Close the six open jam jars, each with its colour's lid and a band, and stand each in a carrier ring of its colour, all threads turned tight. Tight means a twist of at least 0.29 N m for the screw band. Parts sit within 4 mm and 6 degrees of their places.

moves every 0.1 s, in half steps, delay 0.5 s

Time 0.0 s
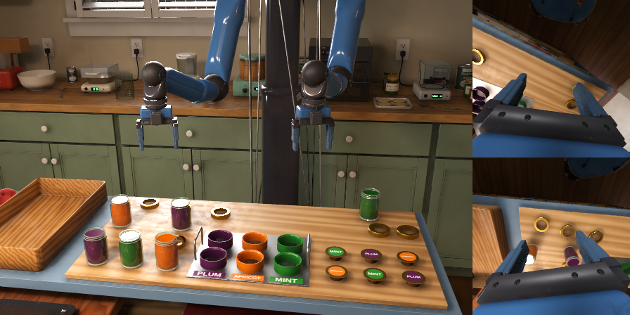C521 R438633619500600500599500511094e480600682 L557633611500600500599500511094e588596682

hold
B501500497
B502501490
R500500500 B503502481
B505503471
B508504462
B509505453
B510506445
B512506439
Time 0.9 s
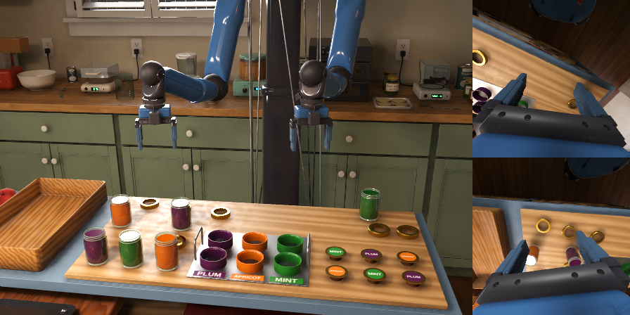C521 R436633621500600500600500509094e480600682 L554633611500600500600500509094e587596681

B513506433
B513507428
B514507424
B515507422
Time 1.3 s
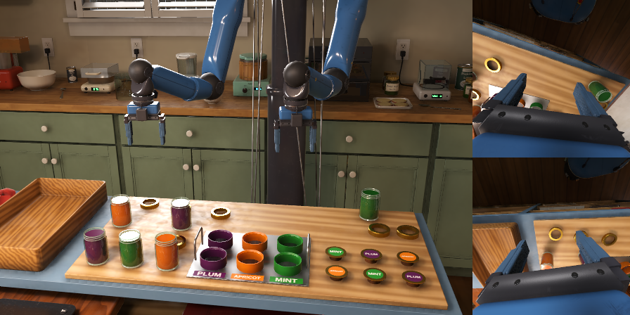C521 R425633633500600500600500496094e476600688 L541633608500600500600500496094e583596674

B515508422
B515508422
B515507423
B515507425
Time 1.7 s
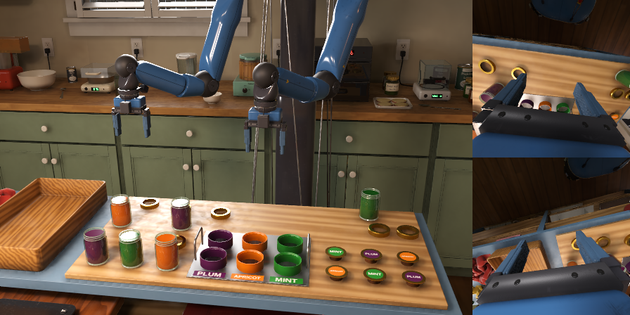C521 R409634656500600500597500475094e472600698 L517633607500600500597500475094e573596663

B514507429
B512506435
B511506441
B510505448
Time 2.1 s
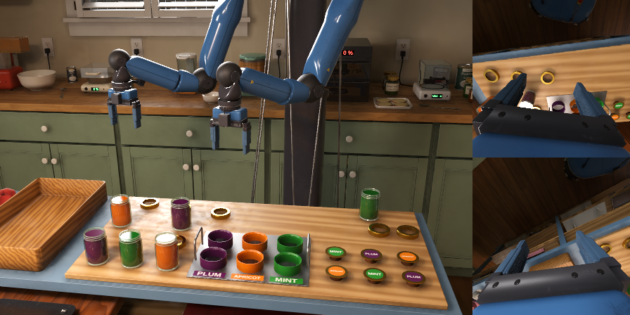C521 R398633685500600500588500453094e469600712 L491633612500600500588500452094e559596653

B508504455
B506504464
B505503474
B504502484
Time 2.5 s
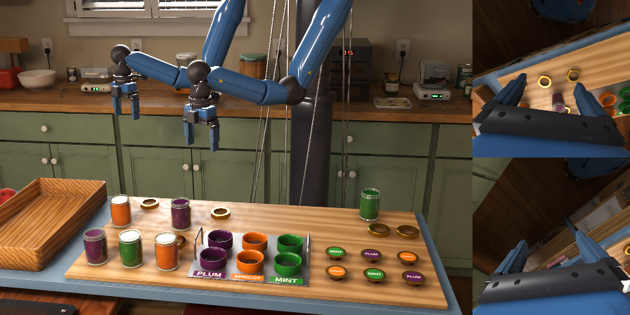C521 R394634713500600500576500435094e469600724 L470633621500600500576500435094e544596647

B502501493
hold
hold
hold
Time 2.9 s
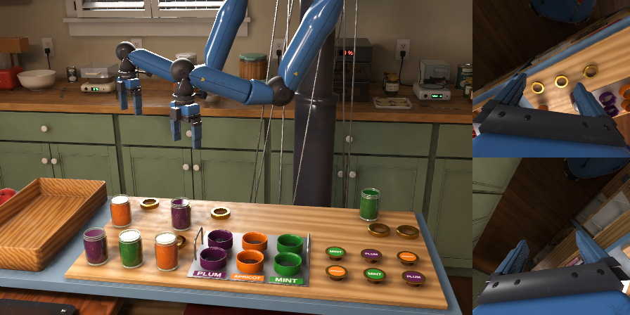C521 R395634730500600500567500426094e471600732 L458633629500600500567500426094e534596645

hold
hold
hold
R499504487484524504492 L522496479497496503480
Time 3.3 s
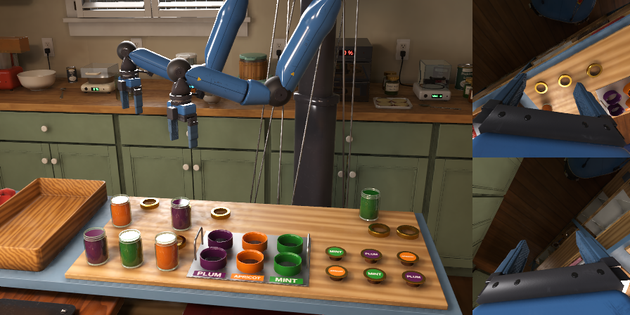C521 R395634732500600500566500424094e471600733 L456633630500600500565500424094e532596644

R500508475467546508500 L546492456494492507500
R502506474459554506500 L569502439493490504500
R501504473458554504500 L582512430494490500500
R501506471457552499500 L585520426494488499500
R499506471457552497500 L583522426493488496500
